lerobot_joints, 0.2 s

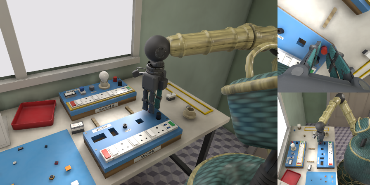R joints 140 25 79 115 -45 -84 49, 479 64 78, 0 -1 -100, 55 -83 1, 27. Torso joints 223. Camera -81 334 509, 80 -30 -52, -32 -94 5
{"j1.pos": 139.7, "j2.pos": 24.9, "j3.pos": 79.0, "j4.pos": 114.6, "j5.pos": -44.7, "j6.pos": -83.7, "j7.pos": 48.9, "grip.pos": 24, "t1.pos": 223.4}

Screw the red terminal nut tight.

{"j1.pos": 134.6, "j2.pos": 25.5, "j3.pos": 84.5, "j4.pos": 114.5, "j5.pos": -47.6, "j6.pos": -87.5, "j7.pos": 25.3, "grip.pos": 24, "t1.pos": 222.7}
